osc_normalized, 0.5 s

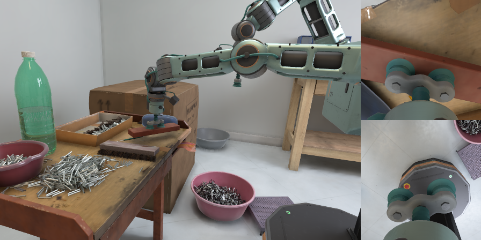R 459 -22 835, 0 0 -100, 0 -100 0, 40. L 737 95 669, 3 -1 -100, 60 80 1, 0. Camera 419 859 934, 27 -92 -27, -96 -29 4

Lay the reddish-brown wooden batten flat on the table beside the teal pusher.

[0.000, 0.000, 0.000, 0.000, 0.000, 0.000, -1.00, -0.001, -0.005, -0.114, 0.000, 0.000, 0.000, 1.00]
